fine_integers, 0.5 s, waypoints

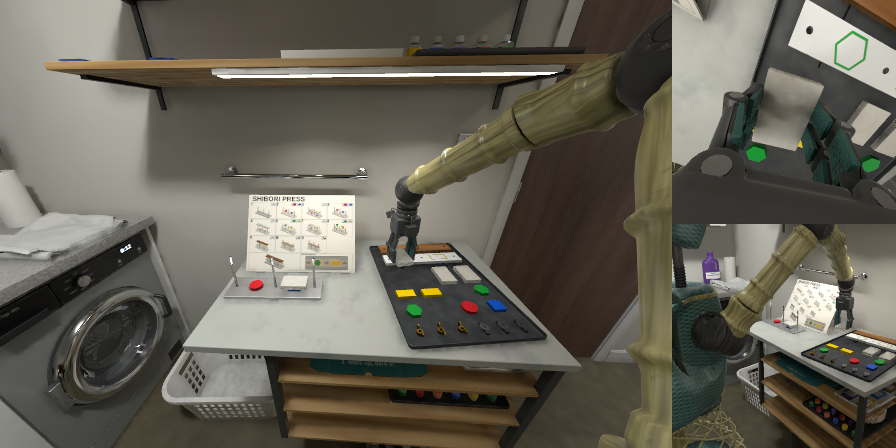R 749 -357 114, 1 -1 -100, 1 -100 1, 55. Base. Camera 141 -17 539, 89 -16 -43, -18 -98 0
74851,-35692,11425,31307,122,154,5547,0,0,0

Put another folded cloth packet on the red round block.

76307,-18685,16395,30285,8396,142,5064,-5,0,-2
